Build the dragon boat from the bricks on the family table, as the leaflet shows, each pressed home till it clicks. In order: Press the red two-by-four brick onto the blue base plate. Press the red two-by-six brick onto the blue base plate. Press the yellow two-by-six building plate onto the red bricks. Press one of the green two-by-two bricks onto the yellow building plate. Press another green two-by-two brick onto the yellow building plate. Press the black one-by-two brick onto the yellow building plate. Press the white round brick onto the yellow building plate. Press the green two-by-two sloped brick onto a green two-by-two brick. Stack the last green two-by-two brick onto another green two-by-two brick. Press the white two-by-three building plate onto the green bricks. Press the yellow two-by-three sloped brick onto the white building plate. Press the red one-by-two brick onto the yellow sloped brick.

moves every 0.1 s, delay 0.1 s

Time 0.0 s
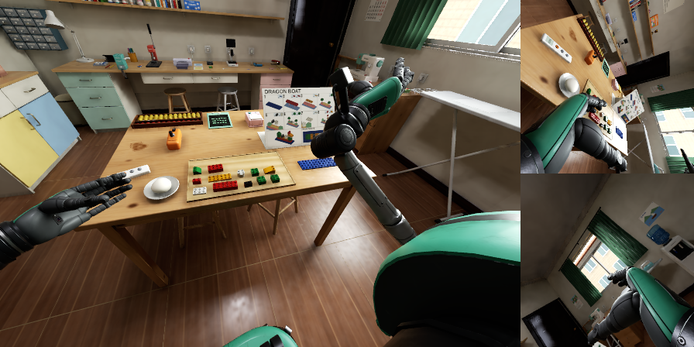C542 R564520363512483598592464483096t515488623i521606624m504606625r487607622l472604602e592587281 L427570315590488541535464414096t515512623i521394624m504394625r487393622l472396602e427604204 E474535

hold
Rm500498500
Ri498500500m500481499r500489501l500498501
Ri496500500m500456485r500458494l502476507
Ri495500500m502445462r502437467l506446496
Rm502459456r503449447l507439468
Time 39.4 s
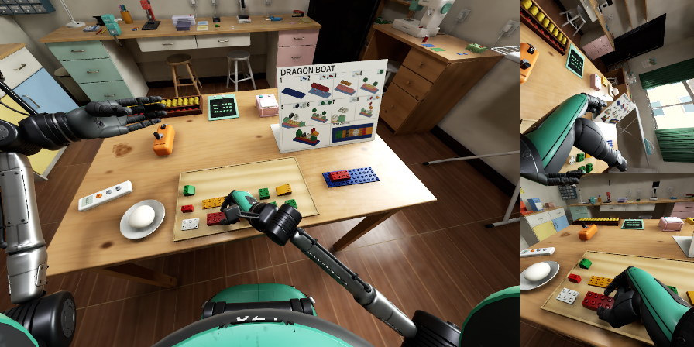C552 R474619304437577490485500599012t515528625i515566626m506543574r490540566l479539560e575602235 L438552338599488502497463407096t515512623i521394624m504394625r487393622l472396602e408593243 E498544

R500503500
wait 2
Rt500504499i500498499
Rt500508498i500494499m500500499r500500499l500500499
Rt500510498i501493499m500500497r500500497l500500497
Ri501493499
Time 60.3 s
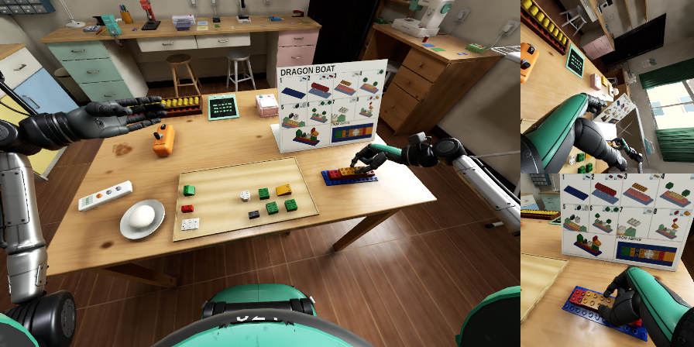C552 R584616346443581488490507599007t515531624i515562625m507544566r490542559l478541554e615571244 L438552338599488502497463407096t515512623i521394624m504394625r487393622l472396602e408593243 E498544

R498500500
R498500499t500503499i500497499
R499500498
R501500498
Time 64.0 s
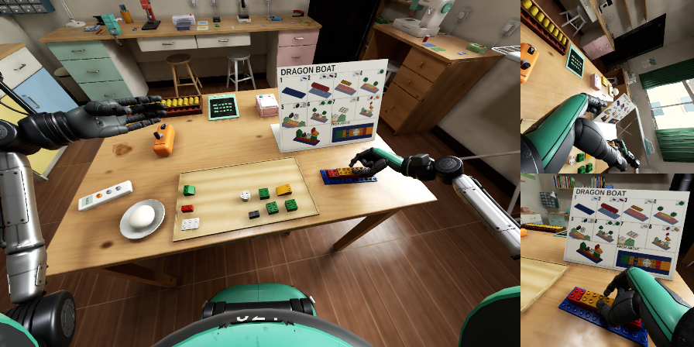C552 R583617345441581506489484598003t523537621i516565625m507544567r490542559l479541554e613576236 L438552338599488502497463407096t515512623i521394624m504394625r487393622l472396602e408593243 E498544

R483487491499499500500t494485503i500509500m500499505r500498503l500500503
R472492485498498501500t494488502m499500505r500498503l500500503
R463496480496498501500t496493501r500500502l500500502
R459500477495497501500m500500502r500500502l500500502
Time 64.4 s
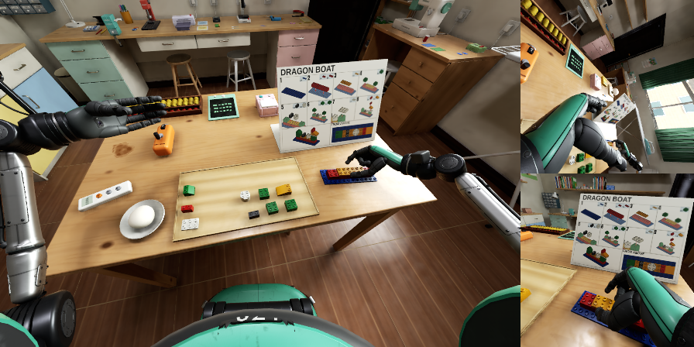C552 R576612342441581505488486598020t518523624i516573625m507543572r490540563l478540557e615573232 L438552338599488502497463407096t515512623i521394624m504394625r487393622l472396602e408593243 E498544

R457502476496497502500r500500502
R456503476496497502500t499499500m500500501r500500502
R456503477496497501500l501499501e501498498
R457503477495497501500
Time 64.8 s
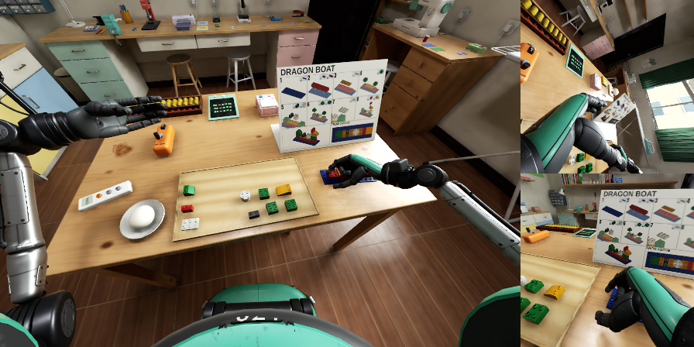C552 R560612332440580498485491599024t516520624i516574625m506543574r490540565l478540558e616572229 L438552338599488502497463407096t515512623i521394624m504394625r487393622l472396602e408593243 E498544

R457503476495497502500l500499501
R459503477496497502500
R465502481497498501500
R473502486497498500500
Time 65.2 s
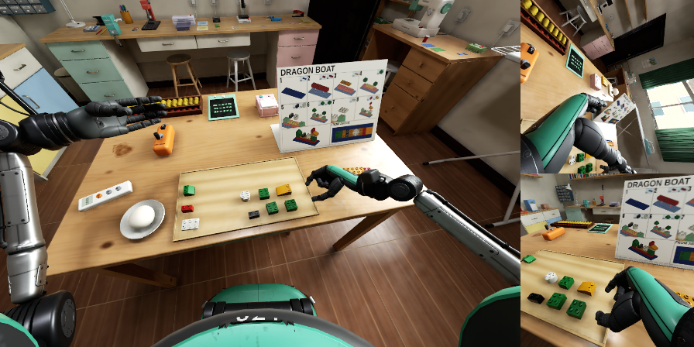C552 R539614321438578489481498598025t515519624i516574625m506543574r490540566l479539559e615574228 L438552338599488502497463407096t515512623i521394624m504394625r487393622l472396602e408593243 E498544

R482501490
R489501493499499501500
R495500497
hold
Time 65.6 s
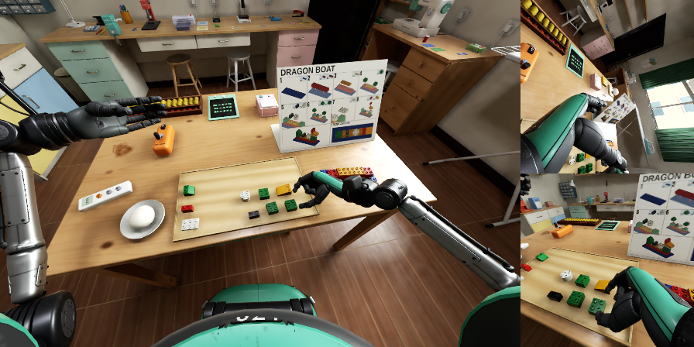C552 R530614316438577486479501598025t515519624i516574625m506543574r490540566l478539560e612577229 L438552338599488502497463407096t515512623i521394624m504394625r487393622l472396602e408593243 E498544

R500500500
hold
hold
hold
R494505497
